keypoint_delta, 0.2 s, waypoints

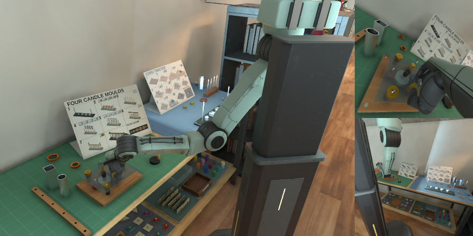R -246 759 870, -1 100 3, -51 -3 86, 5, tips 21 38 129, 25 70 132, 8 54 76, -14 52 68. Base. Camera 821, 1 47 88, 100 -3 0

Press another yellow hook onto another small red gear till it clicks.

R501484500501500496497499504t500500499i500500500m500500500r500500500 B500500500
